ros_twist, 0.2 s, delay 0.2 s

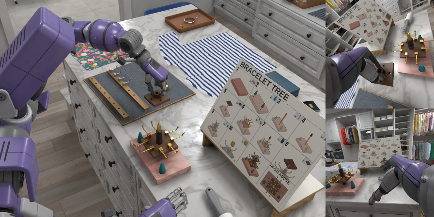R 474 -220 1042, 20 74 -64, 91 11 41, 96, tips 15 -12 123, 21 106 124, 4 106 125, -13 107 122. L 524 245 1073, 0 0 -100, -86 52 0, 8, tips 15 -31 124, 15 -64 125, 7 -44 63, -10 -42 56. Base. Camera 388 -826 1904, 11 76 -64, 99 -15 0

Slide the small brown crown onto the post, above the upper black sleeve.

right_twist: {linear: {x: 0.000, y: 0.000, z: 0.000}, angular: {x: 0.00, y: 0.00, z: 0.00}}
right_gripper: {position: 0.096}
right_thumb: {thumb_x: 0.000, thumb_y: 0.000, thumb_z: 0.000}
right_index: {index_x: 0.000, index_y: 0.000, index_z: 0.000}
right_middle: {middle_x: 0.000, middle_y: 0.000, middle_z: 0.000}
right_ring: {ring_x: 0.000, ring_y: 0.000, ring_z: 0.000}
left_twist: {linear: {x: -0.020, y: -0.235, z: 0.099}, angular: {x: -0.03, y: 0.00, z: -0.19}}
left_gripper: {position: 0.000}
left_thumb: {thumb_x: 0.000, thumb_y: 0.000, thumb_z: 0.000}
left_index: {index_x: 0.000, index_y: 0.000, index_z: 0.000}
left_middle: {middle_x: 0.000, middle_y: 0.000, middle_z: 0.000}
left_ring: {ring_x: 0.000, ring_y: 0.000, ring_z: 0.000}
cmd_vel: {linear: {x: 0.000, y: 0.000}, angular: {z: 0.00}}
